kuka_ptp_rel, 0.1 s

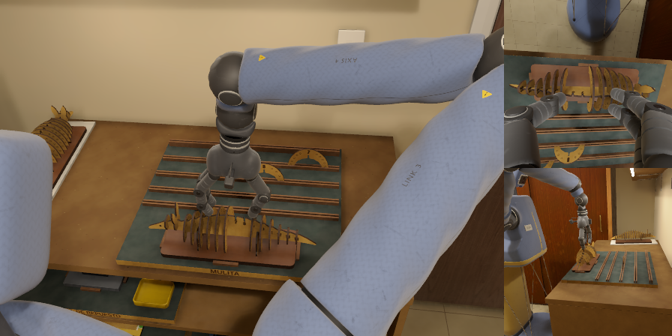R joints 127 39 -112 128 -68 24 90, 586 -124 152, -1 10 -99, 1 99 10, 76, tips 0 -50 176, 15 48 178, -15 48 178. Torso joints 584. Base. Camera -147 -307 905, 75 14 -65, 14 -99 -4

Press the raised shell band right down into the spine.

PTP_REL {A1 -0.23, A2 0.14, A3 -0.04, A4 0.09, A5 0.14, A6 -0.32, A7 0.00}
GRIP(76.1)
